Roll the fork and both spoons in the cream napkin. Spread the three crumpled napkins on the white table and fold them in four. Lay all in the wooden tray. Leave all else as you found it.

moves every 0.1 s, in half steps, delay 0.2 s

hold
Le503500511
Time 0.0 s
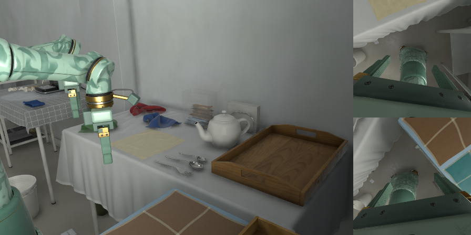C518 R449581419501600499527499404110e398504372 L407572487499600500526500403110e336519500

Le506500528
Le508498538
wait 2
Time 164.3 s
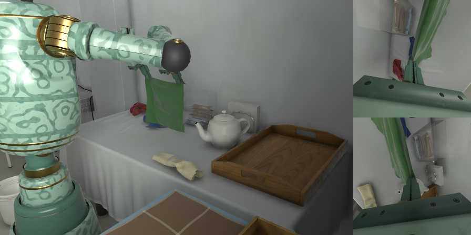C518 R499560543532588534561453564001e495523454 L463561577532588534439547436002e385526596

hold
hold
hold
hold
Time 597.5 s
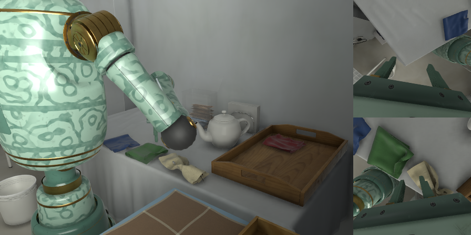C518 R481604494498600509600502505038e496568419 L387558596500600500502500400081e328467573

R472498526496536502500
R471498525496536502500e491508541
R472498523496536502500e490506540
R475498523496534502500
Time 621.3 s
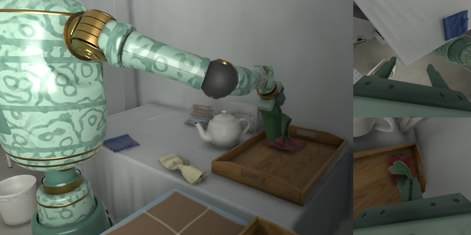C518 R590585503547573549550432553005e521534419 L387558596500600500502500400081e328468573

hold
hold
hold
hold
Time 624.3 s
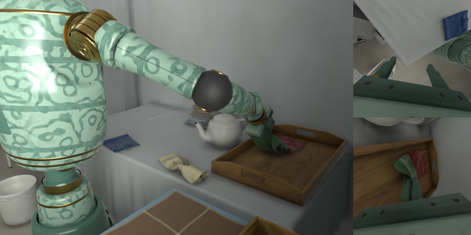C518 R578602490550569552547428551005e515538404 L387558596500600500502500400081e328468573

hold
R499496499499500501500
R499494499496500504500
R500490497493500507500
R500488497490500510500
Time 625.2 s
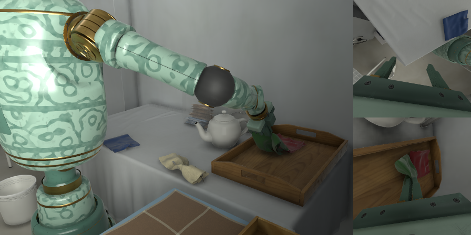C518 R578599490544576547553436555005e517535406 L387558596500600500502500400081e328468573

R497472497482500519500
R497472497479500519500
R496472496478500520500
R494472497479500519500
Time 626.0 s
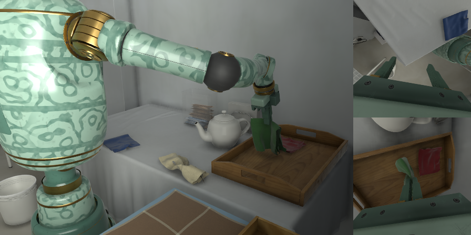C518 R576588488521595522566470569005e523529418 L387558596500600500502500400081e328468573

R497482497486500514500
R497484497489500512500
R499488499492500506500
R499492499494500503500
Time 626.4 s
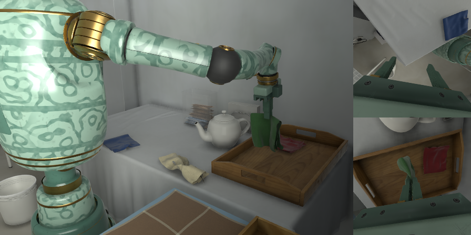C518 R576583488509599511568486572005e524527427 L387558596500600500502500400081e328468573

R499496499497500503500
hold
hold
hold
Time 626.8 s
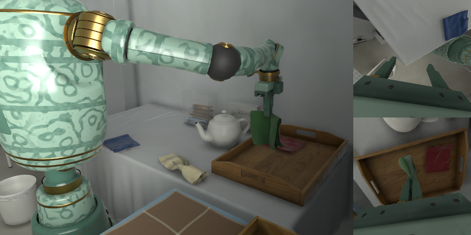C518 R576582488506600506569491572005e525526430 L387558596500600500502500400081e328468573

hold
hold
hold
hold
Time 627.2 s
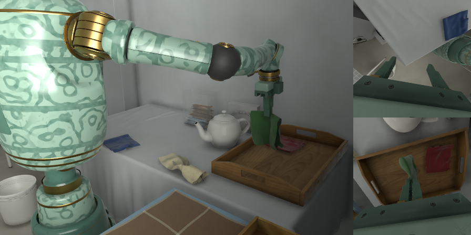C518 R576582488506600506569492572005e525526430 L387558596500600500502500400081e328468573

hold
hold
hold
hold
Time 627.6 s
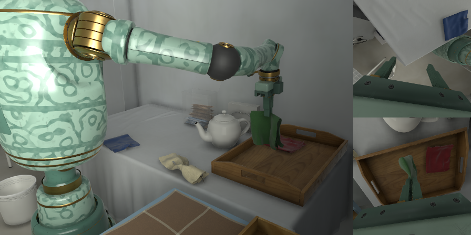C518 R576582488506600506569492572005e525526430 L387558596500600500502500400081e328468573

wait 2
R500500500500502500500
R500500500500504500500
R500498500500506500500
R500498500500510500500
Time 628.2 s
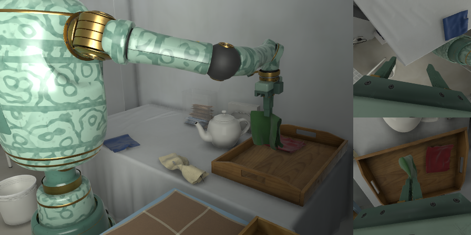C518 R576582488506600506569492572005e525526430 L387558596500600500502500400081e328468573

R500498500501514501500
R500500500503516500500
R501500499503518500500
R501500499501522501500
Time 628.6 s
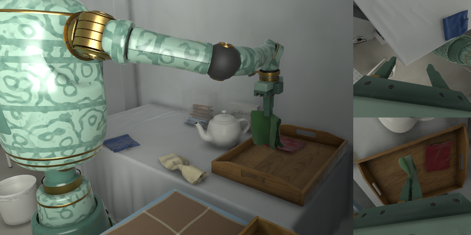C518 R576582488506600506574492567005e525525430 L387558596500600500502500400081e328468573

R500498500501524501500
R500498500501526501500
R501498501503528500500
R501500501504532501500
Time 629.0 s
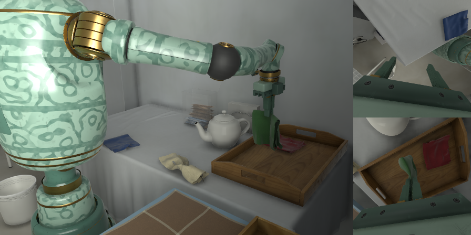C518 R576582488506600507584491554005e525525430 L387558596500600500502500400081e328468573

R500500500503532503500
R503500500503534503500
R501498501504534501500
R501500501504536501500
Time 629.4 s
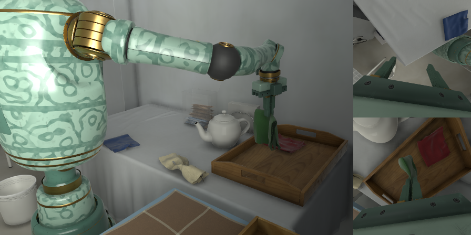C518 R577582488507599508594491534005e525525430 L387558596500600500502500400081e328468573

R501500501504536501500
R501500501504538501500
R501498501504538501500
R503500500504538504500
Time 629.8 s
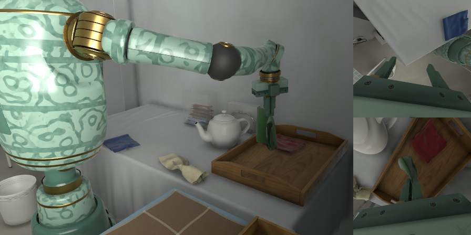C518 R577582488508599509599492507005e525525430 L387558596500600500502500400081e328468573

R503500500504538504500
R501500501504538501500
R501498501504536501500e503492497
R501500501506536503500
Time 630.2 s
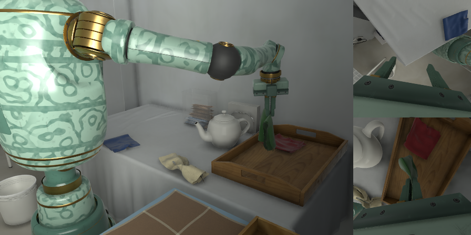C518 R578582489508599510598494479005e525525430 L387558596500600500502500400081e328468573

R504500501506536503500
R503500503504536501500
R503498503504534501500
R501498501506532503500
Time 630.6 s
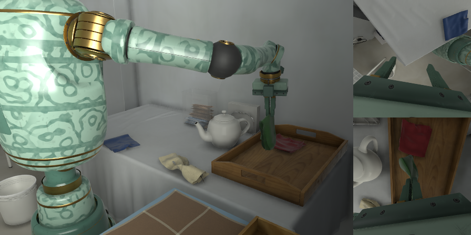C518 R578583489510599511588497453005e525524429 L387558596500600500502500400081e328468573

R501498501506530503500
R501500501504530501500
R503500503504530501500
R503500503506532503500
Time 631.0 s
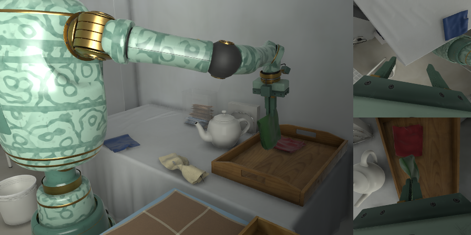C518 R579582490511599512574500433005e525524429 L387558596500600500502500400081e328468573

R504500504506532503500
R504500504506534503500
R506500506506536503500
R506500506507536501500
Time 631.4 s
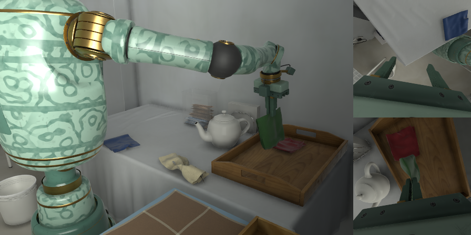C518 R580583490512598513556504418005e525524430 L387558596500600500502500400081e328468573

R504500507509536503500
R506500506509536503500
R506500506509538503500
R504500507509538503500
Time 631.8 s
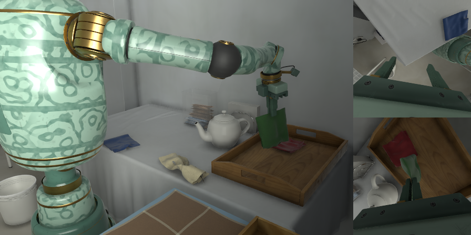C518 R581583492514598514532509406005e525524430 L387558596500600500502500400081e328468573

R504500507509536503500
R507500507509536503500
R507502507510536504500
R507500507510536504500
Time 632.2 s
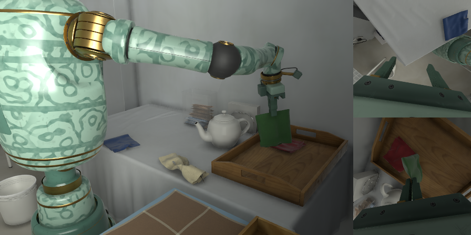C518 R582583493516597516505516401005e525525431 L387558596500600500502500400081e328468573

R507500507509534503500
R507500507509534503500
R506500506509532503500e503494506
R506500506509530503500
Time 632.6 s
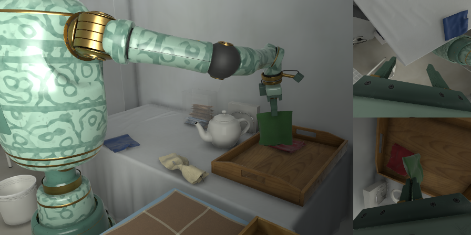C518 R584584495518597519478522405005e525525432 L387558596500600500502500400081e328468573

R506500506507528504500
R504502507507526504500
R504500507509524503500
R504500504509522503500
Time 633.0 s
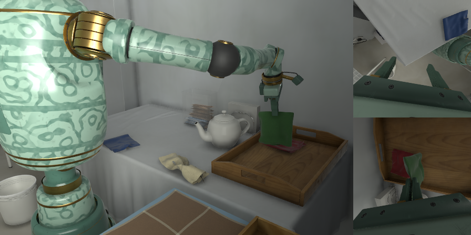C518 R585584496520596520457527414005e525524433 L387558596500600500502500400081e328467573

R504498501506520503500
R503498503506518503500
R503500503504514501500
R501500501503510503500
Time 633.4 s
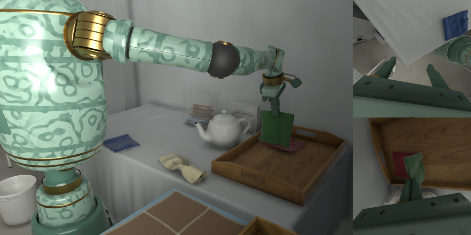C518 R586584498521595522442530424004e525525434 L387558596500600500502500400081e328467573

R501500501501508501500
hold
R500498500500502500500
hold
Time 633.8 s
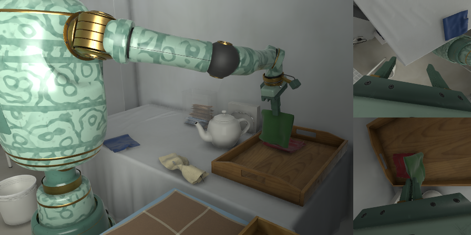C518 R587584498521595522435531430004e525525435 L387558596500600500502500400081e328467573

hold
hold
R503502506501500499500
R510502513503500497500
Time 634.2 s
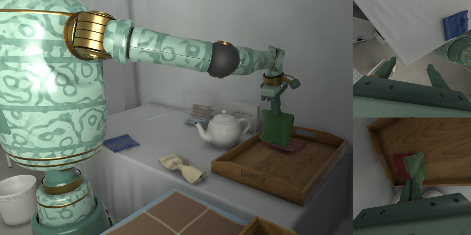C518 R587584498522595522435531431004e525525435 L387558596500600500502500400081e328467573

R517504519504500496500
R522504521504500496500
R517506519504500496500
R514506514504500496500
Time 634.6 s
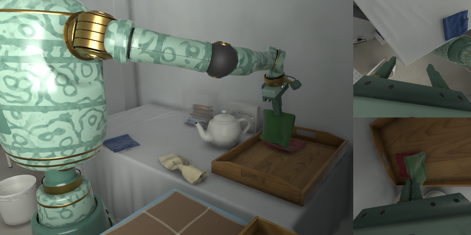C518 R590585501523594524435533431004e525525438 L387558596500600500502500400081e328467573

R507510507
R501512501501500499500
R499516499501500499500
R499518499501500499500
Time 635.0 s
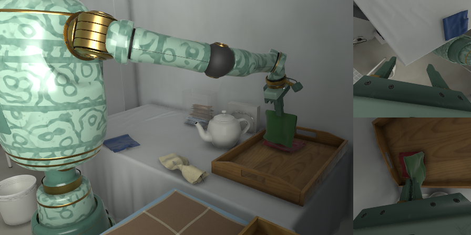C518 R592587504525593526436536432004e524526443 L387558596500600500502500400081e328467573

R499516499
R497514497501500499500
R494512494
R493508490501500499500
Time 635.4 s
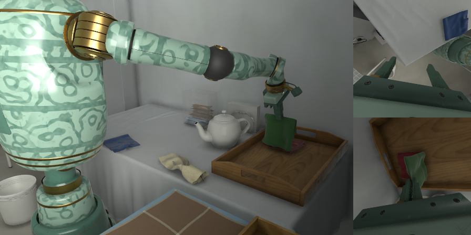C518 R592591504526593527436537432004e523528443 L387558596500600500502500400081e328467573

R490506487
R487506485501500499500
R481506482
R478504479503500500500
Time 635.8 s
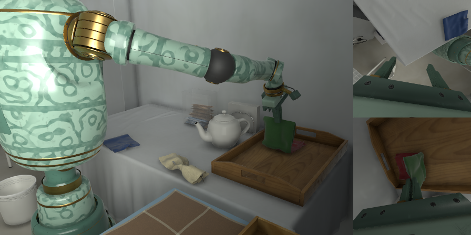C518 R590593502527592527437538433004e523529439 L387558596500600500502500400081e328467573

R480504478
R480506478
R478508479501500499500
R480510481
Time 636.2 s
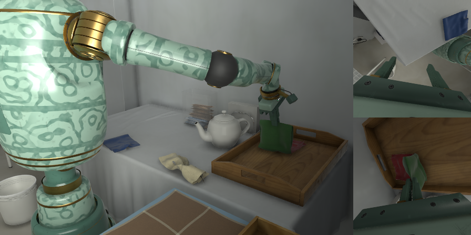C518 R586594497528592529437540433004e524530430 L387558596500600500502500400081e328468573

R481510479503500497500e498494465
R481514479506500497500
R481518479507500496500
R481520482507500496500
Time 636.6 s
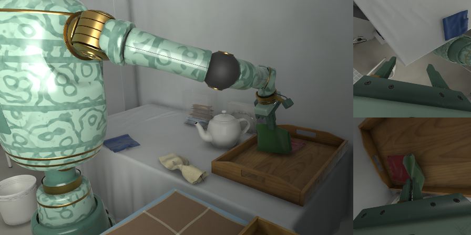C518 R582596493530591530438542434004e523530422 L387558596500600499502499400081e328467573

R487516485504500496500
R491512489503500497500
R494506494
hold
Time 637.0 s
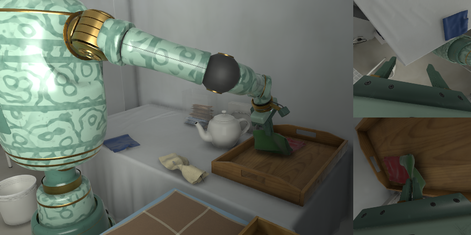C518 R579600490532589533439547436004e522530415 L387558596500600500502500400081e328467573

hold
hold
R497502497501500499500
R493508493503500497500
R487514485504500496500
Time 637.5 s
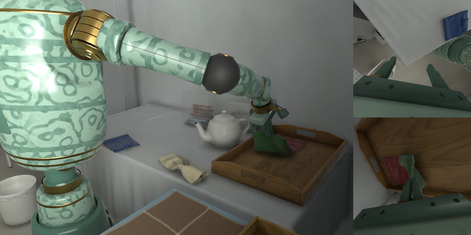C518 R578601489533588534439547436004e521531414 L387558596500600500502500400081e328467573

R483520481506500494500
R481524479507500493500
R480526478508500494500
R480526481508500494500
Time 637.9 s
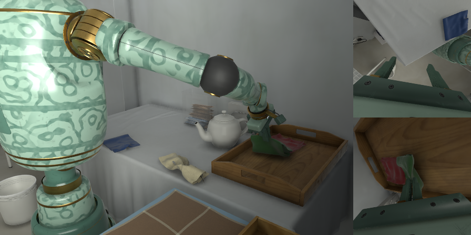C518 R575605486536586537441551438004e520531410 L387558596500600500502500400081e328467573

R481524482508500494500
R484522485507500493500
R488520486506500494500
R487520488506500494500
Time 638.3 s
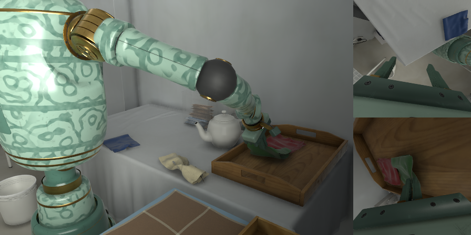C518 R572610482540582542444558441004e518532404 L387558596500600500502500400081e328467573

R487520488506500494500
R487520488506500494500
R490518487506500494500
R490518490506500494500
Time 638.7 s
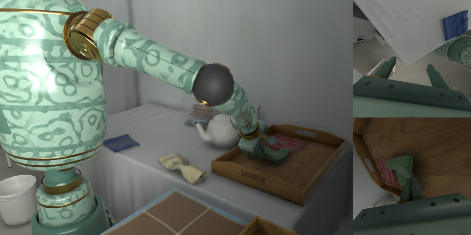C518 R569615480543578545446562443004e516534401 L387558596500600500502500400081e328467573

R491514492506500497500
R494510494503500497500
R498506496503500497500
hold
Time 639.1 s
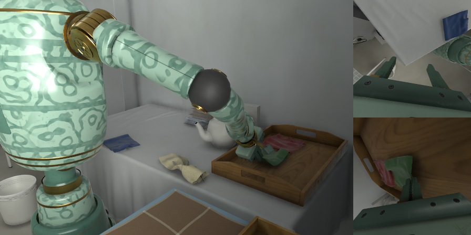C518 R567618478546575548448566446004e514537399 L387558596500600500502500400081e328467573

hold
hold
R500500500500500500511
hold
hold
